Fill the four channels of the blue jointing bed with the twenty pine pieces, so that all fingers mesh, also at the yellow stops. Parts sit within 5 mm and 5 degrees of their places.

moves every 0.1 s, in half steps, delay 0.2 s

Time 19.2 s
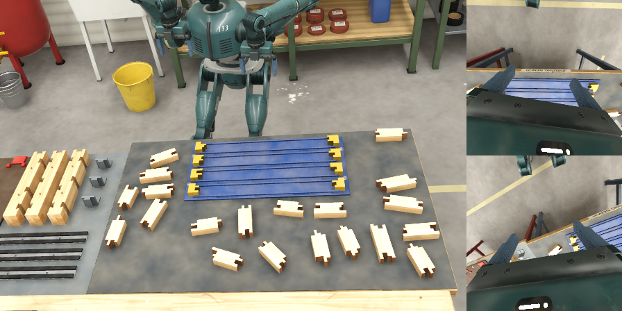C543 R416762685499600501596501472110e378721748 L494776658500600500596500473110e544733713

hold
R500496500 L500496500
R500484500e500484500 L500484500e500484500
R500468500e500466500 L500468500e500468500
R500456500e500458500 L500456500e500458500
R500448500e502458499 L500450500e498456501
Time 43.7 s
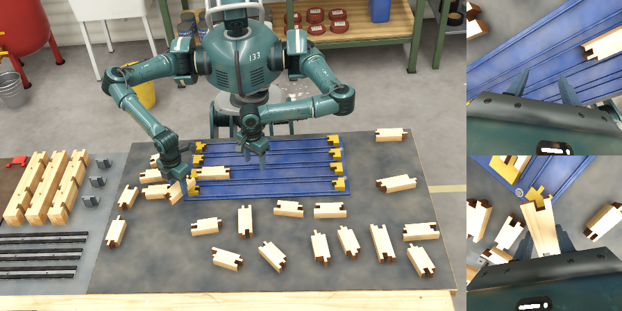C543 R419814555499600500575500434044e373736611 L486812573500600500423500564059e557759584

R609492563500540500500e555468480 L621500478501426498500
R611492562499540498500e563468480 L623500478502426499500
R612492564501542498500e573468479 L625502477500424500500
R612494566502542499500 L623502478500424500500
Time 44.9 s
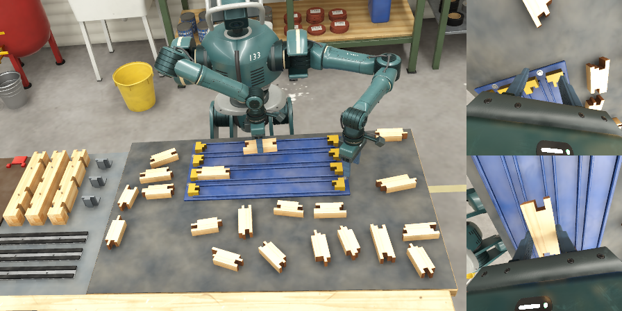C543 R489812596499600500497500400044e423718603 L567814558500600500448500415059e603760623

R500528500500500500500 L609514480499434498500
R499516498 L593516482499444498500
R499506498 L565518488499460498500
L542518492499474498500
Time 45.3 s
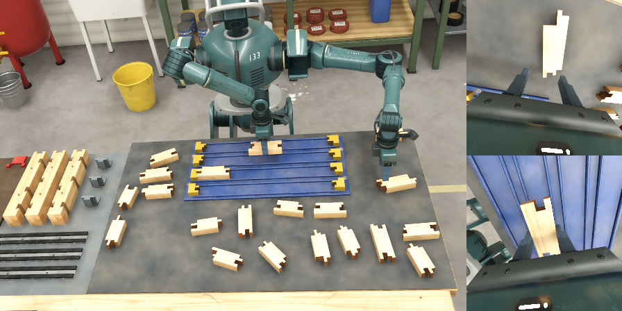C543 R492817597500600501493501400044e429720602 L592817554500600500499500400059e605761627

L520514496499488498500
L506504498
L499500498500500500500
Le500492500
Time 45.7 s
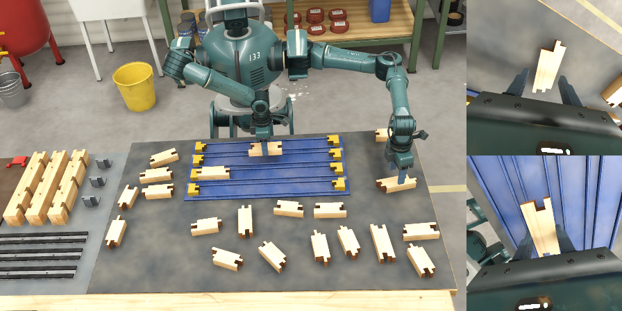C543 R492817597500600500493500400044e429721602 L600820552500600500516500401059e605762627

hold
hold
R498506501 L504506499
R494512500500502500500 L505510496
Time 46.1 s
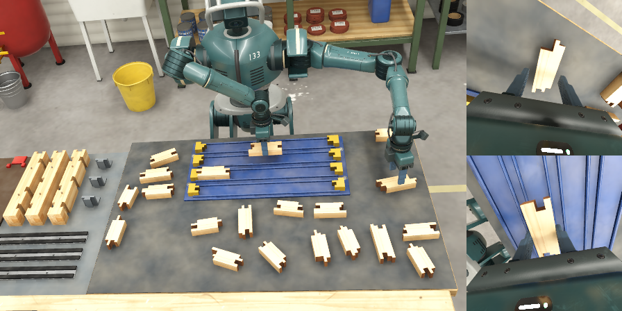C543 R492817597500600500493500400044e430720602 L600820552500600500516500401059e605761627

R496524499 L505510495500502500500
R498532501 L503510495
R500534500 L501522498
R500530500 L500534500
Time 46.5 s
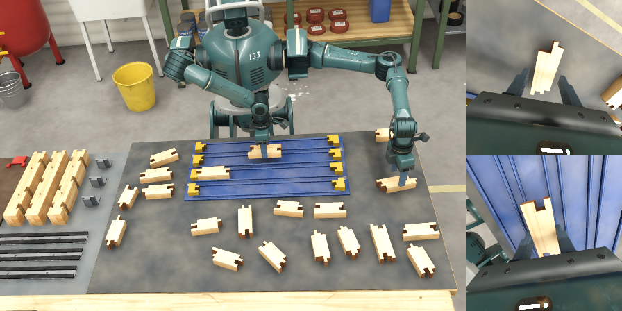C543 R491821597500600501492501400044e430721601 L601822551500600500515500401059e605761626

R500522500 L500530500
R500514500500500500516 L500516500500500500460
L500506500500500500460
L500502500500500500460
